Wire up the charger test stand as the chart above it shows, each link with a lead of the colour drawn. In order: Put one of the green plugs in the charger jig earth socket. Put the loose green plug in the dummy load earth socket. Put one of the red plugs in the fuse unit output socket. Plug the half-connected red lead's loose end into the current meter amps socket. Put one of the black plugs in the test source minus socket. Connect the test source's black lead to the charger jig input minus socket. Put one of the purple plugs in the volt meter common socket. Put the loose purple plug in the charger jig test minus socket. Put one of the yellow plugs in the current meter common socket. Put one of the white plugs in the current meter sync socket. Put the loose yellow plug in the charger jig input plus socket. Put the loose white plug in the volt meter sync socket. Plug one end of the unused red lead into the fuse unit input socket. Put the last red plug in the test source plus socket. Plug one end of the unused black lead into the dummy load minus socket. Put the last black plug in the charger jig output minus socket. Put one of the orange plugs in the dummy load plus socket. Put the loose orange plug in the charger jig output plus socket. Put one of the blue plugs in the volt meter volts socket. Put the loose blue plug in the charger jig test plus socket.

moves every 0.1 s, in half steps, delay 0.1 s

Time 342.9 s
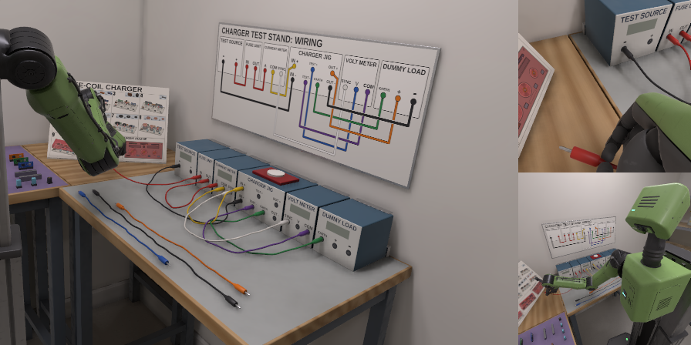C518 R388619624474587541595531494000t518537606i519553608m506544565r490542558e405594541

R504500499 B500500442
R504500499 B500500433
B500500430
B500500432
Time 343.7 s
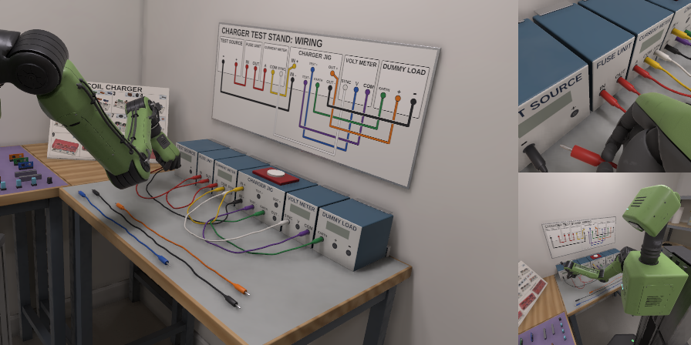C518 R441619604489587548588531464000t518537606i519553608m506544565r490542558e430594521

R496500501
hold
R500498500
hold
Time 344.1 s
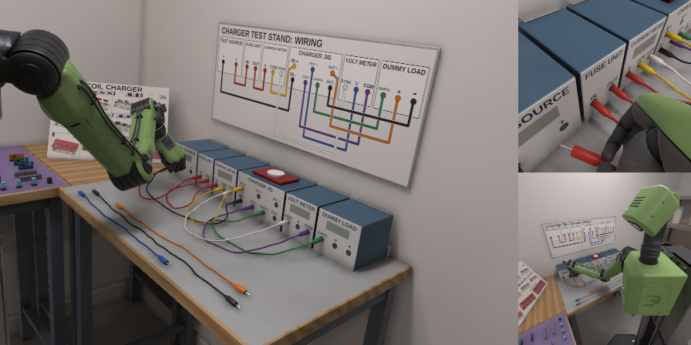C518 R442619604489587548588531464000t518537606i519553608m506544565r490542558e430594521

hold
hold
R498504500505512503500
R496508501511526506500
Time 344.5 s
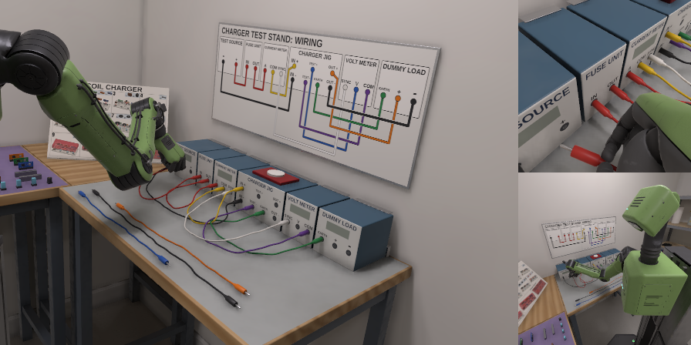C518 R442619604489587548588531463000t518537606i519553608m506544565r490542558e430594521

R494512501516538511500
R493512503514542511500
R498516502498540512500
R504518503481534512500
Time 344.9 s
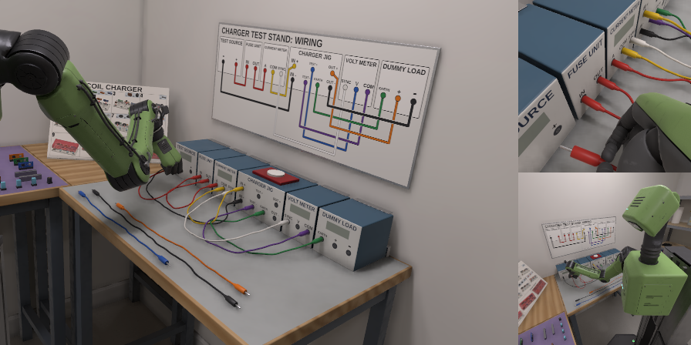C518 R441621605497582558573541445000t518537606i519553608m506544565r490542558e427594523

R511520506475524511500
R514518511478514508500
R516514511484508507500
R512508511491504504500
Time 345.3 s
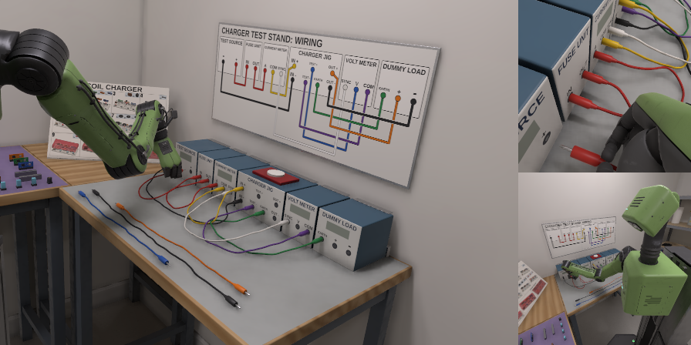C518 R444625606499590544560536429000t518537606i519553608m506544565r490542558e424588532

R507502506
R502500500498500500500
hold
hold
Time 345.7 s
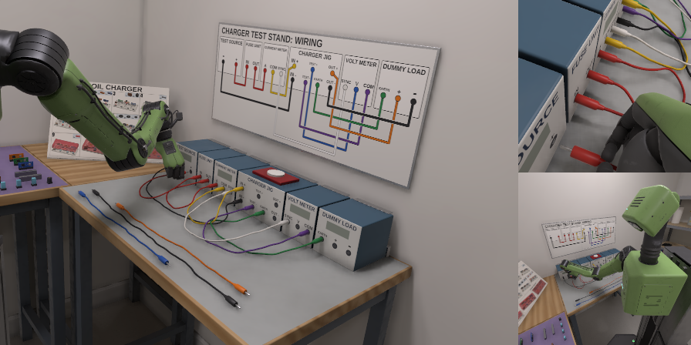C518 R445626607498591542559535427000t518537606i519553608m506544565r490542558e424586534

R506500501
R509500504502498498500
R509500506
R507500506
